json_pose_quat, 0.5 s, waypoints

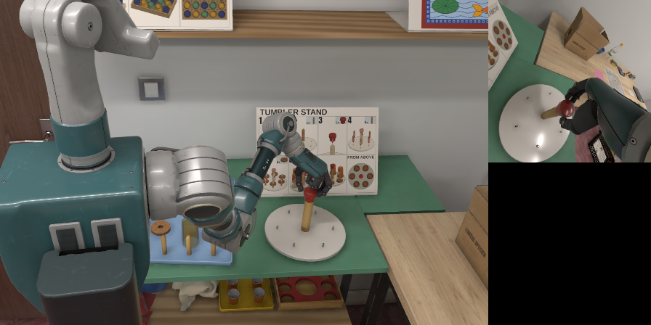R 443 -527 1071, -2 1 -100, -44 -90 0, 39, tips 15 21 124, 24 74 125, 6 74 125, -10 43 56, -22 42 51. Base. Camera -535 -111 1867, 81 -18 -56, -19 -98 4
{"arm": {"position": [0.443, -0.527, 1.071], "rotation": [0.003, -0.975, 0.224, 0.013], "gripper": 0.039, "thumb": [0.015, 0.021, 0.124], "index": [0.024, 0.074, 0.125], "middle": [0.006, 0.074, 0.125], "ring": [-0.010, 0.043, 0.056], "little": [-0.022, 0.042, 0.051]}, "base": [0.000, 0.000, 0.000]}

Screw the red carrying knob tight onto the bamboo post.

{"arm": {"position": [0.442, -0.527, 1.071], "rotation": [0.005, -0.963, -0.268, 0.011], "gripper": 0.045, "thumb": [0.015, 0.016, 0.124], "index": [0.024, 0.077, 0.125], "middle": [0.006, 0.077, 0.125], "ring": [-0.010, 0.039, 0.064], "little": [-0.021, 0.040, 0.059]}}
